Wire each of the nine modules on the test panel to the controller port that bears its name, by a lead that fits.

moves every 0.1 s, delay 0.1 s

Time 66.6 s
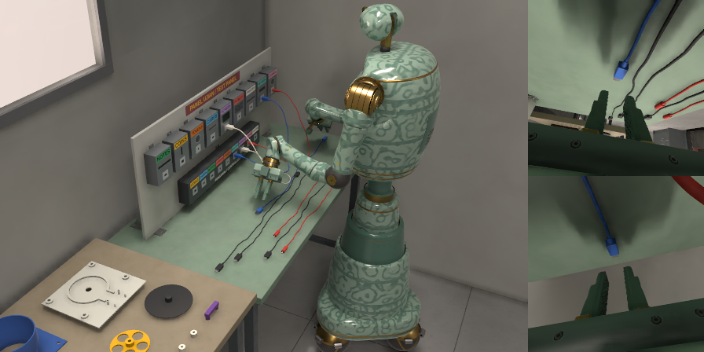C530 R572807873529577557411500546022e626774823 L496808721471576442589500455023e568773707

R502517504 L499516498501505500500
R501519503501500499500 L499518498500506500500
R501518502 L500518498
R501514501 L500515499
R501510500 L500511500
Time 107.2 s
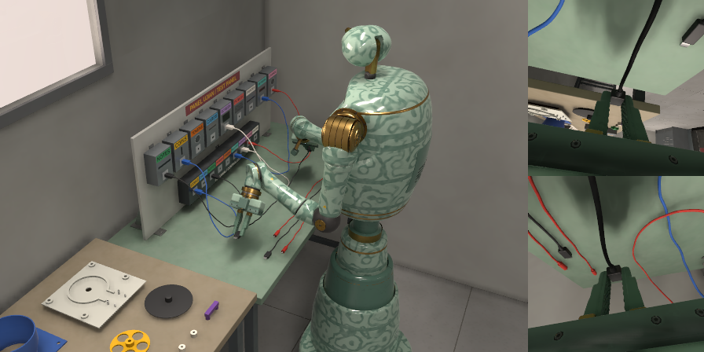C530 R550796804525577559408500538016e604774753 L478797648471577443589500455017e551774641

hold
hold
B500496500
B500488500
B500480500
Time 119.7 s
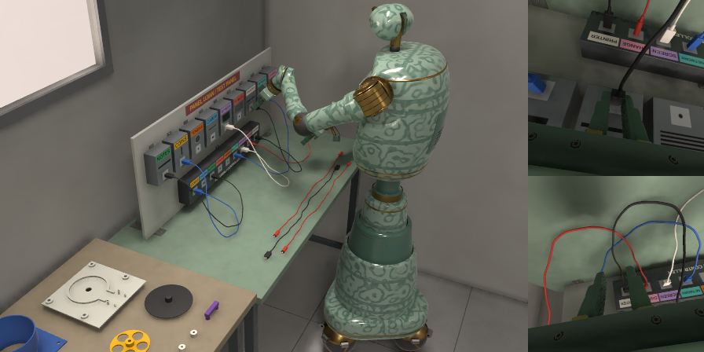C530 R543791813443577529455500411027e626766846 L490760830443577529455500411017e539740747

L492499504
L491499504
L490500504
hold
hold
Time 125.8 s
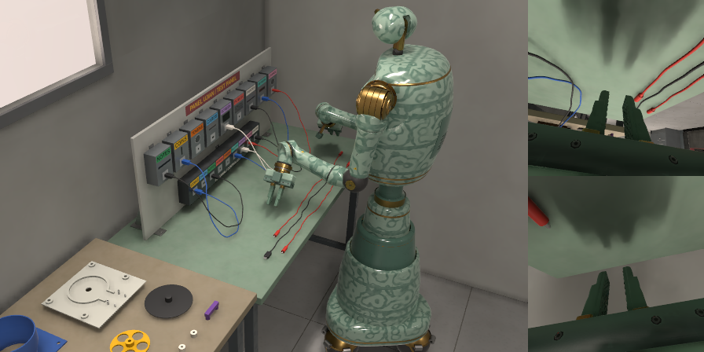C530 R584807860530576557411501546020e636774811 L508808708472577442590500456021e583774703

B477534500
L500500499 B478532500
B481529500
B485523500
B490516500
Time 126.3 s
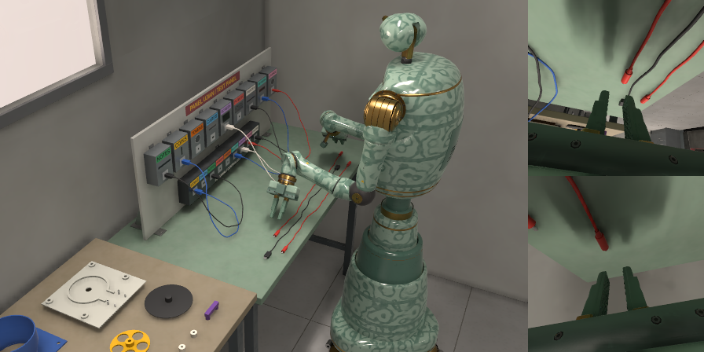C530 R587806838530576557411500546020e640774787 L511808685472577442590500456021e586774679

B495508500
hold
hold
hold
hold
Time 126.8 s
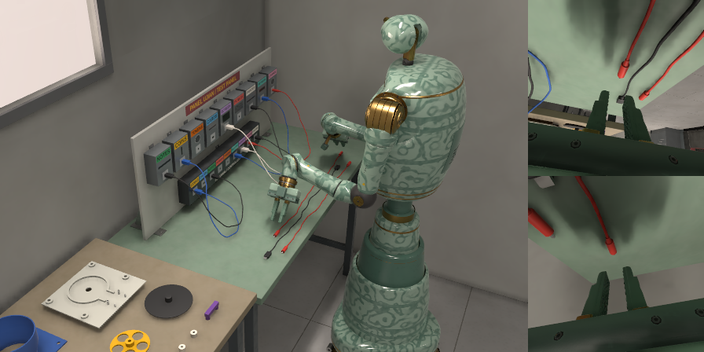C530 R587807836530576557411501546020e640774784 L511808683472577442590500456021e587774676

R502506501 L501506498
R503513504 L501513497
R504518504 L501518496
R503520503500499501500 L501520497500501500500
R502518502 L501518498
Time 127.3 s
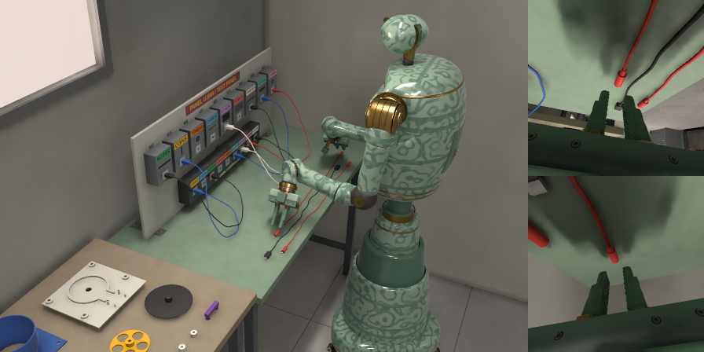C530 R588814837530576558411500546020e642774787 L511815682472576442590500456021e587774673

R501514501 L501514499
R500510500 L500510500
R500507500 L500507500
R500504500
hold
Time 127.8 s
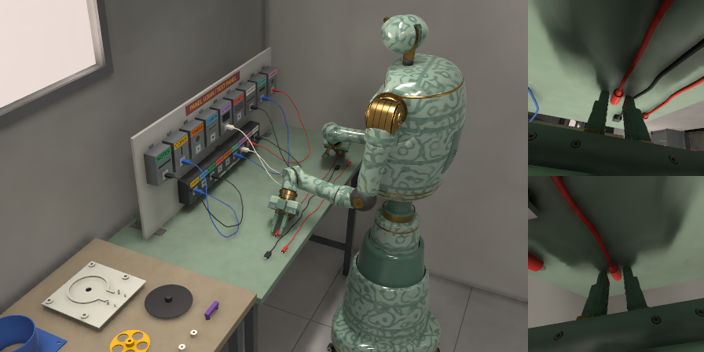C530 R588819838529576558411500545020e643774789 L511820682472577442590500456021e586774672

L500500500
R501499499500500500479 L500500500500500500479
Re501500503
R500500500
hold
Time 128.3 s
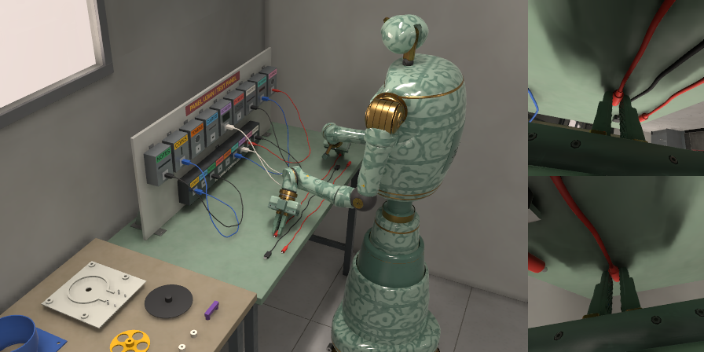C530 R588819837529576558411500545011e643774790 L511820682471577442590500456011e586774672

R500498500 L500499500
R500493500 L500493500e499500498
R500486500 L501486500
R500477499 L501477501
R500469498 L501469501
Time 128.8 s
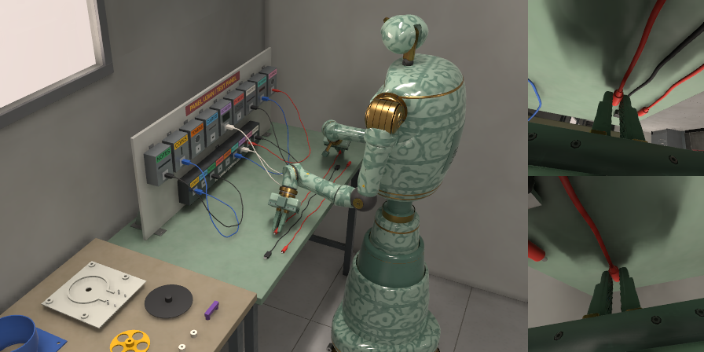C530 R588813837529577557411500545011e643774788 L512814682471577443590500455011e587774673

R499464499 L501464500
R499463499e490499490 L501463501e501499513
R499469499e490499493 L500469501
R500478499e492499494 L500478500
R500489499 L500489500
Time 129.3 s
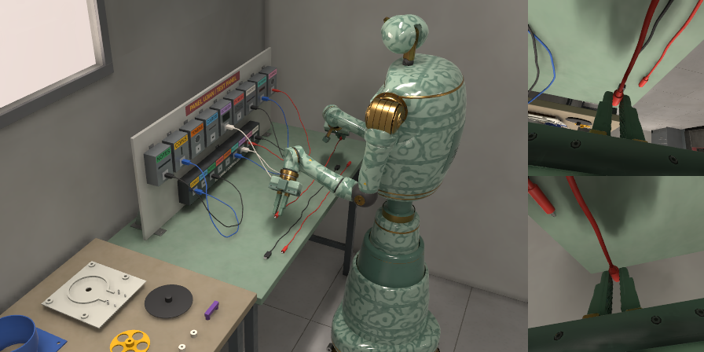C530 R588796837529577557411500545011e638774782 L512797682471577443590500456011e588774679

R500496500500500500500
hold
hold
hold
R500500500
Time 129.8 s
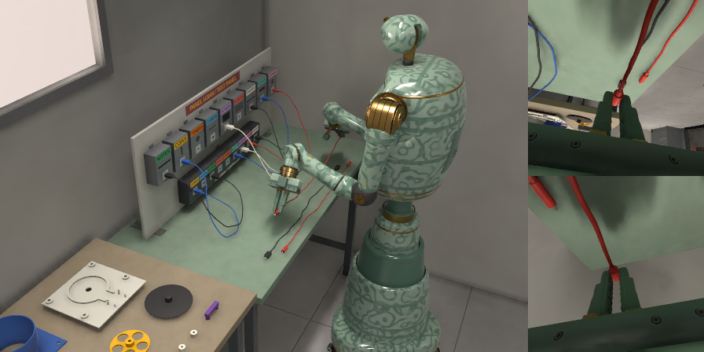C530 R588796837529577557411500545011e638774782 L512796682471577442590500456011e588774680

hold
hold
B503504500
B508515500
L499500499 B515528500
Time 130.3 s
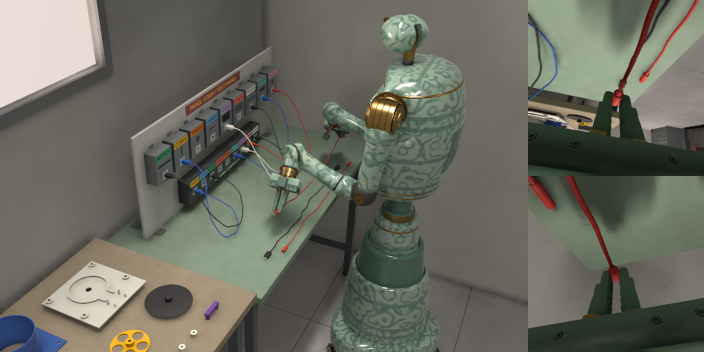C530 R586796836529577557411500545011e635774780 L510796681471576442590500456011e585774678

B521539499
B525545499
B527547500
B526546500
B522540499
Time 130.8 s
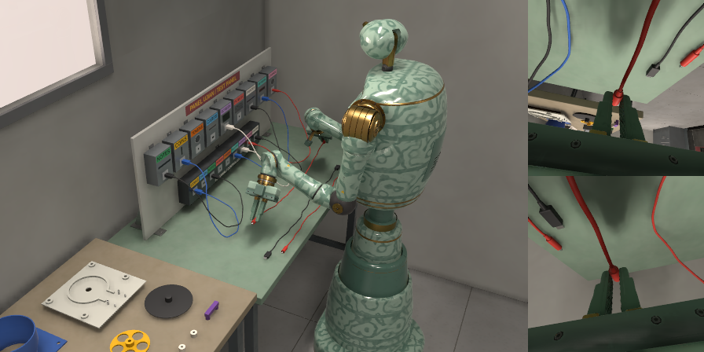C530 R563796820529577557411500545011e613774765 L487797666472577442590500456011e563774663

B517530499
B510518500
hold
hold
hold
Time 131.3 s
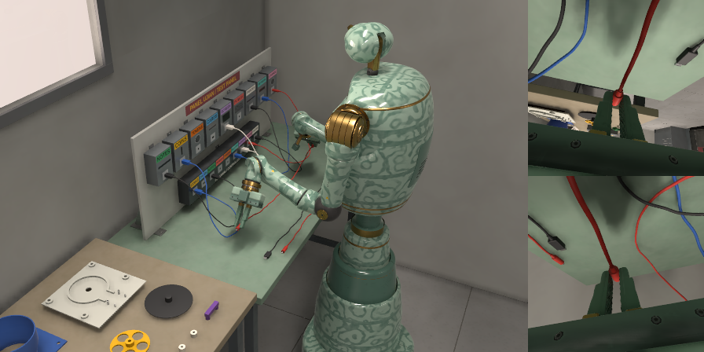C530 R555796814529576557411500546011e604774759 L478797660471577442590500456011e554774657

hold
hold
hold
hold
hold
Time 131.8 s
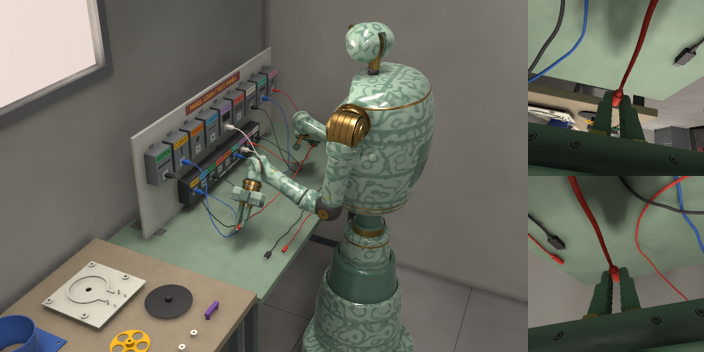C530 R555796814529577557411500546011e605774759 L479796660471577442590500456011e554774657

hold
hold
hold
hold
hold
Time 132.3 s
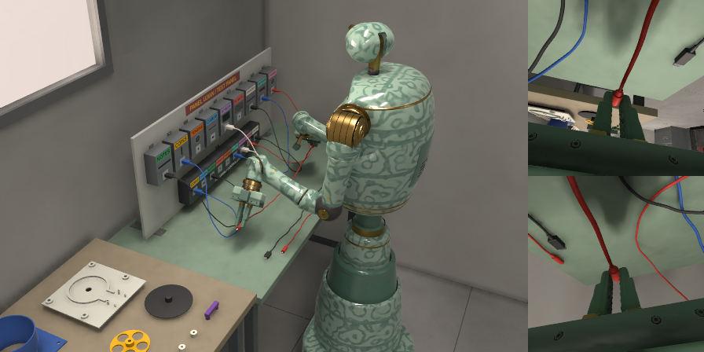C530 R555796814529577557411500546011e605774759 L479796660471577442590500455011e554774657

hold
R497497498500497500500 L503499506500502500500
R493493497500494500500 L507499512500505500500
R488489495500491500500 L511499519500508500500
R484486493500487500500 L514499527500511500500
R481483492500484500500 L518499535500514500500e512501499
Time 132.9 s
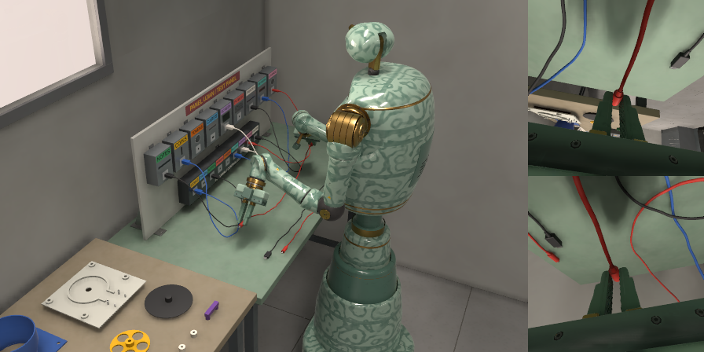C530 R551792812523577560406500535011e604774760 L482796667466576445585500447011e558774658

R479482491500483500500 L521499541500516500500e510501497
R478482490500483500500 L523499544500518500500e508500497
R478481490500482500500 L524499545500518500500e506500499
R477481490500482500500 L524499546500519500500e502500500
R477482489500483500500 L524499546501519499500e499500503
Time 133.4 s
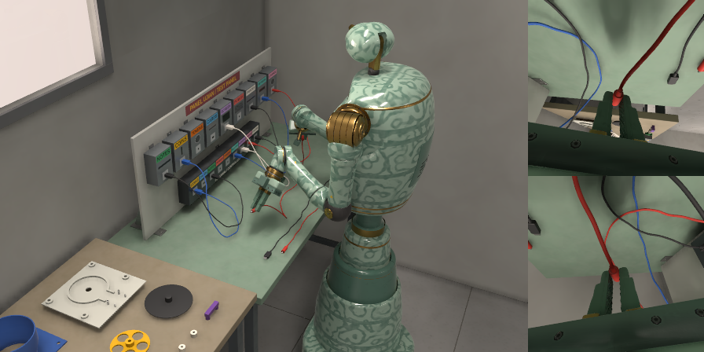C530 R539782807502576565400500503011e602773765 L494796690450576458564500423011e562774657

R477481489500482501500 L524499547501519499500e497499505
R478481489500482501500 L524499547500518500500e493499507
R478481489500482500500 L525499548500518500500e488499509
R478481489500483500500 L522500548500519500500e484498512
R477481489500483500500 L514500549500519500500e480496516
